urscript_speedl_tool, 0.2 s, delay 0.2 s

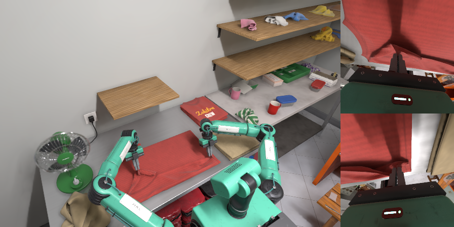R 266 1071 953, 18 93 -32, 88 0 47, 3. L -192 1036 813, 17 93 -33, 88 0 47, 3. Base. Camera 1974, 0 61 79, 100 -1 0

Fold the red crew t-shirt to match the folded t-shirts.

speedl(in_tool([0.022, -0.001, 0.029, 0.02, -0.15, -0.01]), a=5) # right
rq_move(252) # right
speedl(in_tool([0.055, 0.000, 0.082, 0.02, -0.10, -0.01]), a=5) # left
rq_move(251) # left
set_base([0.000, 0.000, 0.00])
